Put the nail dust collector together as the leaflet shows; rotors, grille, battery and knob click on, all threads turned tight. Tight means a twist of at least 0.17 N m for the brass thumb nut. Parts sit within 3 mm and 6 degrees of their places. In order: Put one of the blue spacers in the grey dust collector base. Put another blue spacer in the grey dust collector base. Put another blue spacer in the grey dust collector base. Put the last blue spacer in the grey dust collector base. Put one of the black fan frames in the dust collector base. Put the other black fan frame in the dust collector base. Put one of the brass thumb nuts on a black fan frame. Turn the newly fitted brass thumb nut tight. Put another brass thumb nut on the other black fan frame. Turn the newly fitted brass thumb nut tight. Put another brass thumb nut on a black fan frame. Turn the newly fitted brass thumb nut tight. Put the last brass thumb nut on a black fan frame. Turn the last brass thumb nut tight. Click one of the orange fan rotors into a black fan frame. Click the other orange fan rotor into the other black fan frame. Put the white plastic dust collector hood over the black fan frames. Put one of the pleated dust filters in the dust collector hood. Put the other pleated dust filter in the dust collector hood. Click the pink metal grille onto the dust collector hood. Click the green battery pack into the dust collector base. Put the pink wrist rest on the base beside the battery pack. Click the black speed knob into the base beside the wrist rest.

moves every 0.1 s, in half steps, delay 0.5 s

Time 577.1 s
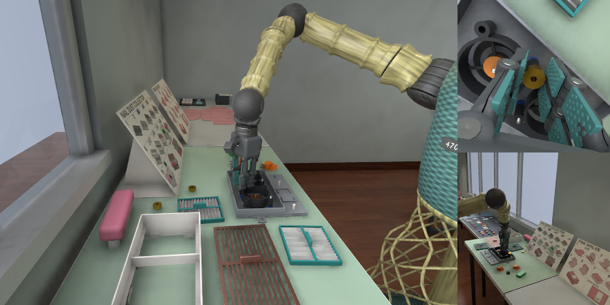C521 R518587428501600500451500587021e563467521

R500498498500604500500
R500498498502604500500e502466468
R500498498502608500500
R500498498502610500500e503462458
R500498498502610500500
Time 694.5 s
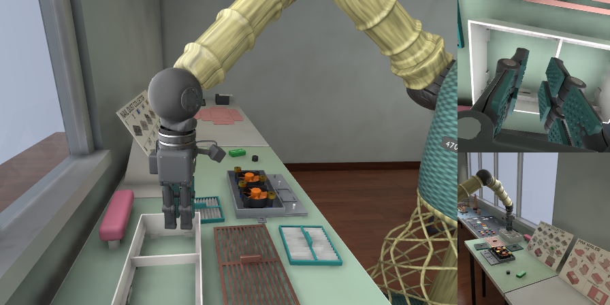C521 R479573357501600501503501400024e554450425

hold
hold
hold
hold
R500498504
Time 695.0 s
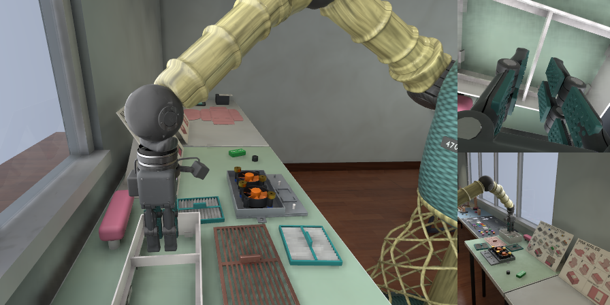C521 R475578352501600500509500400024e551457421

hold
hold
hold
R502514496
R505530495
R505540495e491522495
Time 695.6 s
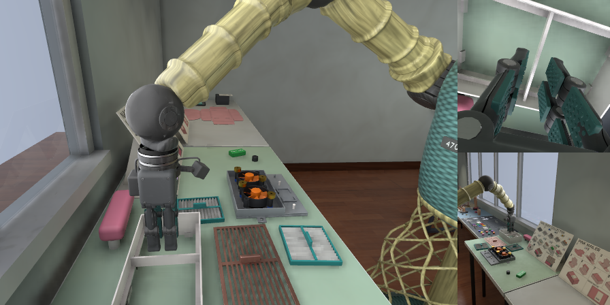C521 R475578353500600500509500400024e551457421

R502540496e490524497
R500536498e491524495
R500530498
hold
R502506500
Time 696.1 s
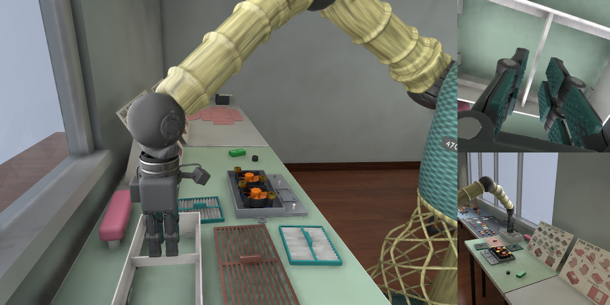C521 R476583352500600500509500400024e550460420

hold
hold
R500498500500500500476
hold
hold
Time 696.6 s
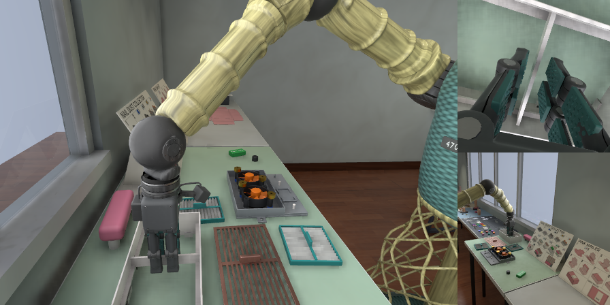C521 R476590351500600500509500400024e549464419

hold
hold
hold
R502480500
R503458506
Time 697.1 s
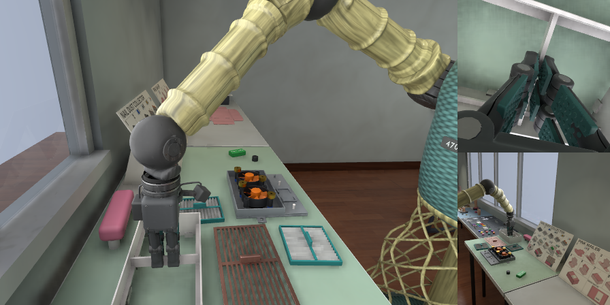C521 R476590351500600500509500400003e549463419

R513442524
R527442544
R538456565
R547474580e520438565
R552482587e522442569
R553484589e526444566
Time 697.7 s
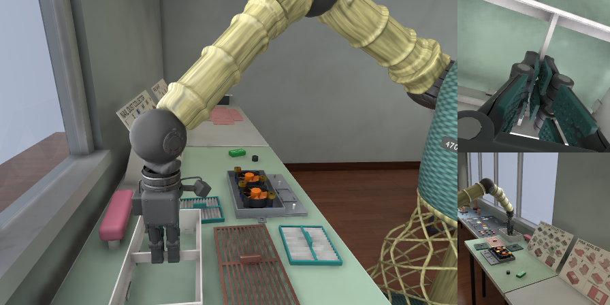C521 R477584353500600500509500400003e551457422

R554482587e528446564
R551482589e529450562
R551484591e530452564
R551484591e532456564
R551484589e535458563
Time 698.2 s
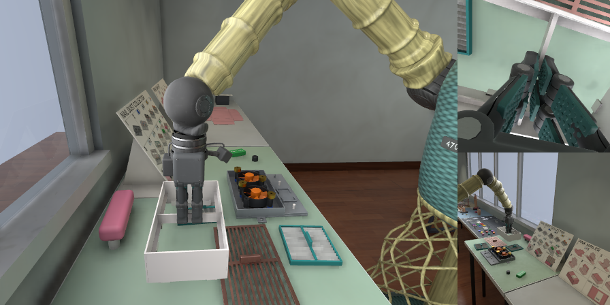C521 R489575372500600500509500400003e558440438

R551482589e537460561
R553484589e539462561
R554484587e541464561
R552484587e543468564
R550484587e543470562
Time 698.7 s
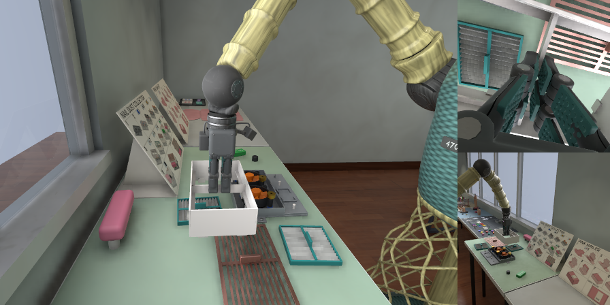C521 R503571396500600499509499400003e567426456

R548496583e538478553
R542510572e525488541
R528536548e500506516
R515554526e477518491
R505558511e468524478
